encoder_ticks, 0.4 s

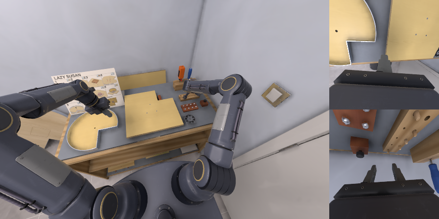R joints 24 52 20 78 -102 62 -65, 629 -457 121, 33 -69 -65, 91 40 3, 46. L joints -2 28 -5 91 -3 61 0, 494 209 201, 0 -26 -97, 2 -97 26, 0. Torso joints 553. Base. Head -14 52. Camera 47 -19 740, 60 -15 -79, -24 -97 0
2317,2640,2275,2940,883,2749,1306,46,2029,2366,1988,3084,2014,2739,2043,0,553,0,0,2048,1889,2639

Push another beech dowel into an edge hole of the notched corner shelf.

2300,2732,2230,2850,805,2734,1319,46,2029,2365,1988,3085,2014,2739,2043,0,553,0,0,2048,1890,2639
